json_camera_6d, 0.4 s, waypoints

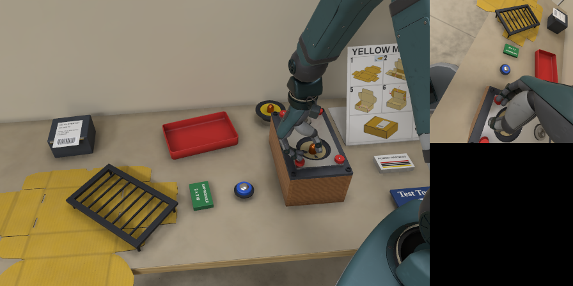R 228 21 919, 60 69 41, -74 29 60, 36, tips 15 21 124, 24 73 126, 6 72 125. Base. Camera 839, -3 -72 -69
{"arm": {"position": [0.228, 0.021, 0.919], "rotation": [-0.296, 0.668, -0.682, -0.743, 0.287, 0.604], "gripper": 0.036, "thumb": [0.015, 0.021, 0.124], "index": [0.024, 0.073, 0.126], "middle": [0.006, 0.072, 0.125]}, "base": [0.000, 0.000, 0.000]}

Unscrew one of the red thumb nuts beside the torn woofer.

{"arm": {"position": [0.219, 0.028, 0.912], "rotation": [-0.956, 0.225, -0.191, -0.215, -0.088, 0.973], "gripper": 0.037, "thumb": [0.015, 0.021, 0.125], "index": [0.023, 0.073, 0.125], "middle": [0.006, 0.073, 0.125]}, "base": [0.000, 0.000, 0.000]}
